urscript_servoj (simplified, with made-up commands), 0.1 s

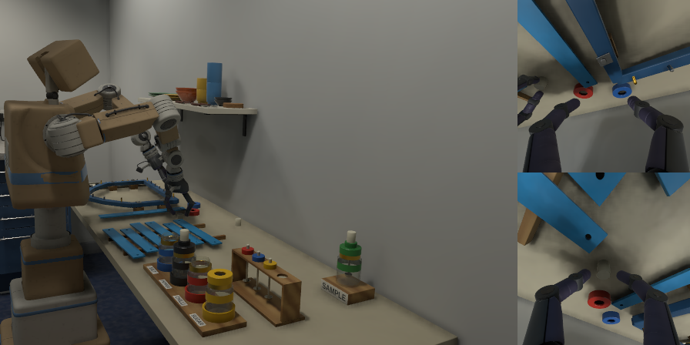R joints 108 -3 -128 84 -40 8 46, 459 -24 35, 21 21 -96, -71 70 0, 38, tips 0 -28 146, 0 27 146. L joints 114 23 -120 111 -49 -16 62, 482 138 101, 48 -20 -85, 38 93 0, 72, tips 0 44 146, 0 -44 147. Torso joints 486. Base. Camera -182 -1708 527, 50 85 -18, 87 -50 4
right: servoj([1.8937, -0.0449, -2.2274, 1.4747, -0.7040, 0.1425, 0.8028])
right: rq_move(178)
right: set_thumb([0.000, -0.028, 0.146])
right: set_index([0.000, 0.027, 0.146])
left: servoj([1.9863, 0.4038, -2.0967, 1.9368, -0.8581, -0.2870, 1.0886])
left: rq_move(110)
left: set_thumb([0.000, 0.044, 0.146])
left: set_index([0.000, -0.044, 0.147])
set_torso([0.486])
set_base([0.000, 0.000, 0.0000])

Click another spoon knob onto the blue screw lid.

right: servoj([1.8553, -0.0490, -2.2182, 1.4474, -0.7143, 0.1216, 0.7816])
right: rq_move(177)
right: set_index([0.000, 0.028, 0.146])
left: servoj([1.9863, 0.4035, -2.0968, 1.9381, -0.8585, -0.2881, 1.0896])
set_base([0.000, 0.000, 0.0002])
